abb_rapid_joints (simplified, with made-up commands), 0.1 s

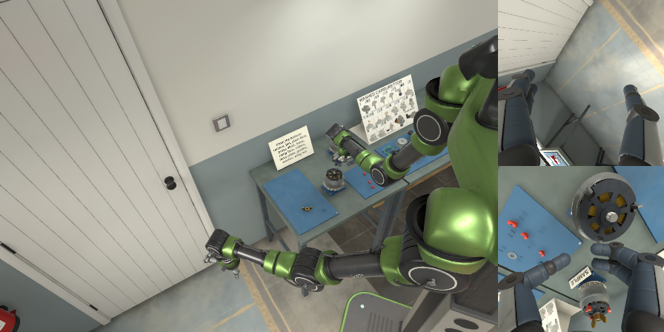R joints 40 17 74 -31 -111 -57, 406 -553 965, 8 -2 -100, 98 21 7, 27, tips 0 -23 130, 12 21 131, -12 21 131. L joints 0 38 50 0 -99 0, 727 220 1018, 48 0 -88, -88 0 -48, 126, tips 0 75 145, 12 -74 147, -12 -74 147. Torso joints 833. Base. Camera 211 614 2184, 40 -58 -71, -89 -43 -15
T_ROB_R: MoveAbsJ [39.9,16.8,74.0,-30.6,-110.7,-56.9], v10, fine, tool0;
T_ROB_R: g_MoveTo 26.5;
T_ROB_R: Set_thumb [0.0,-22.5,130.0];
T_ROB_R: Set_index [11.5,20.9,131.1];
T_ROB_R: Set_middle [-11.5,21.3,130.8];
T_ROB_L: MoveAbsJ [0.0,37.5,50.4,0.0,-99.2,0.0], v10, fine, tool0;
T_ROB_L: g_MoveTo 126.1;
T_ROB_L: Set_thumb [0.0,75.2,145.4];
T_ROB_L: Set_index [11.5,-74.1,146.5];
T_ROB_L: Set_middle [-11.5,-74.1,146.5];
Set_torso [832.6];
Set_base [0.0,0.0,0.0];

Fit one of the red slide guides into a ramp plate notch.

T_ROB_R: MoveAbsJ [45.4,20.9,66.8,-16.6,-112.8,-27.9], v600, fine, tool0;
T_ROB_R: g_MoveTo 26.7;
T_ROB_R: Set_thumb [0.0,-22.0,129.8];
T_ROB_R: Set_index [11.5,20.3,130.9];
T_ROB_R: Set_middle [-11.5,21.3,130.7];
T_ROB_L: MoveAbsJ [0.0,37.5,50.5,0.0,-99.2,0.1], v10, fine, tool0;
Set_base [0.0,-0.1,0.0];
